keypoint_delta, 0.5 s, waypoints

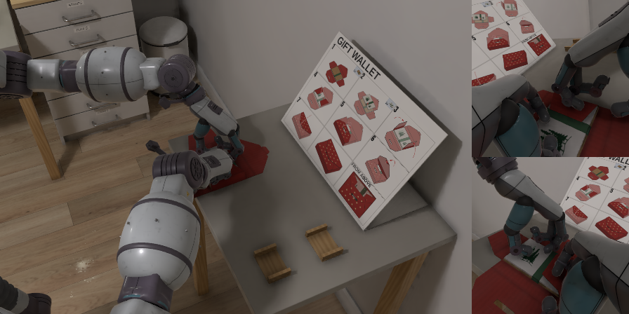R -67 984 826, -13 96 24, 78 -5 62, 22, tips 24 29 134, 25 89 135, 9 54 93. L -43 990 913, -2 97 -26, -97 4 24, 12, tips 24 -35 133, 26 -82 135, 8 -54 93. Camera 1820, 0 73 68, 100 0 0

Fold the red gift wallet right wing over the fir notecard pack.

R502505497505501499499501493t500500500i499499501m500500500 L499504500492501501510500497t499509503i499495500m500500500
